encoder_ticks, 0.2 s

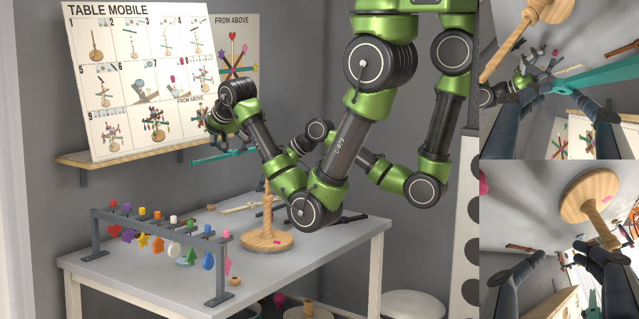R joints -8 3 116 10 -71 -121, 562 -39 894, 20 72 -66, -86 45 23, 42, tips 0 -30 146, 12 29 146, -12 29 147. L joints -3 18 124 11 -95 -123, 581 81 1033, 21 -68 -70, 87 46 -19, 32, tips 0 26 150, 12 -17 145, -12 -29 146. Torso joints 558. Base. Camera -534 1478 1405, 60 -77 -22, -79 -62 0
1957,2086,3363,2162,1244,671,42,0,-30,146,12,29,146,-12,29,147,2015,2255,3463,2173,972,650,32,0,26,150,12,-17,145,-12,-29,146,558,0,0,2048

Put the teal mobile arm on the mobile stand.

1966,2160,3237,2086,1309,744,42,0,-30,146,12,29,146,-12,29,146,1966,2257,3597,2135,842,701,18,0,24,149,11,-14,144,-12,-30,146,558,0,0,2048
